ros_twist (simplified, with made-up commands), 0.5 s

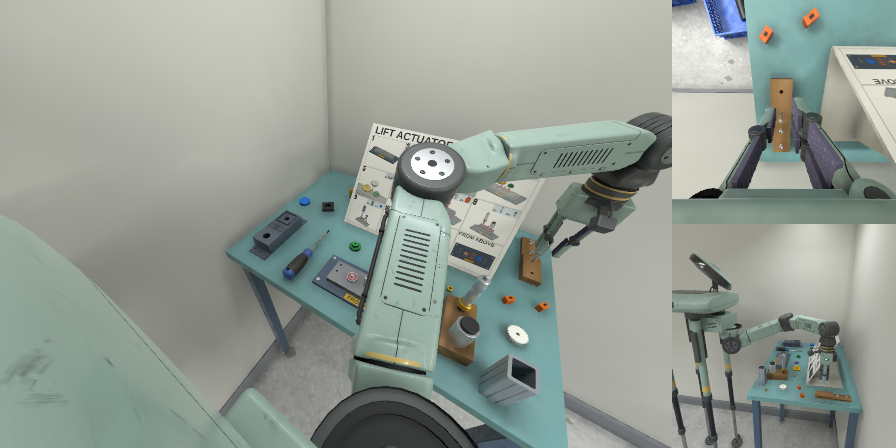R 777 -186 100, -1 0 -100, -1 100 0, 20. Base. Camera 226 45 487, 62 40 -68, 54 -84 0

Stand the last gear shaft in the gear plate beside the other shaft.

twist: {linear: {x: 0.055, y: -0.012, z: -0.049}, angular: {x: 0.00, y: 0.00, z: 0.00}}
gripper: {position: 0.020}
cmd_vel: {linear: {x: 0.000, y: 0.000}, angular: {z: 0.000}}
